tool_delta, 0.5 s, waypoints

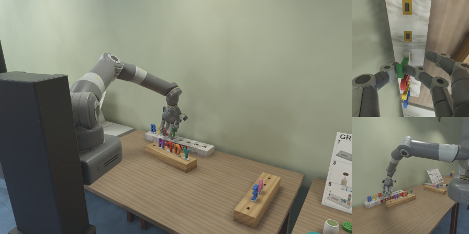R -32 587 1478, -3 95 30, -61 22 -76, 5, tips 0 -34 176, 30 39 178, 0 -5 169, -30 38 178. Camera 680, -1 32 95, 100 2 0

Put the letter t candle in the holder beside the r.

R501501505500500500495t500513496i500501500m500488493r500500500
